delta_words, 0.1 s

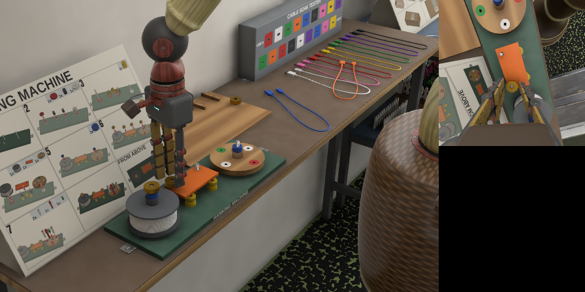R -94 687 1070, 1 100 0, 62 0 -79, 36. Base. Camera 761, 0 51 86, 100 0 0

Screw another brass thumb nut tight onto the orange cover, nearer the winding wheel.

R right 1 up 17 away 3 B500500500
